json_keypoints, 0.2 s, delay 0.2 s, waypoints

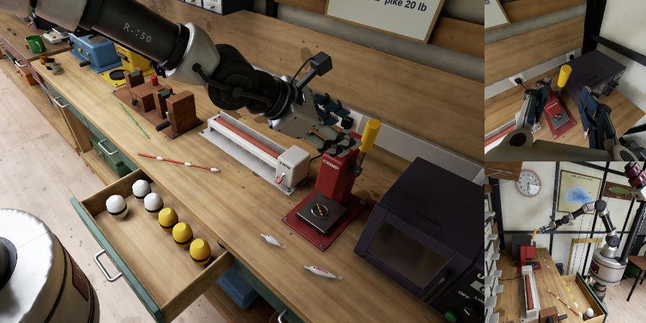R 661 -278 1275, 76 -33 -55, -55 -79 -28, 61. Camera 224 -495 1616, 49 55 -68, 75 -66 0
{"arm": {"points": [569.7, -238.0, 1341.6, 683.8, -246.1, 1287.0, 639.1, -310.2, 1263.9]}}

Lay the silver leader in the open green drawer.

{"arm": {"points": [567.7, -210.4, 1244.6, 679.4, -214.4, 1184.8, 637.8, -282.3, 1167.3]}}
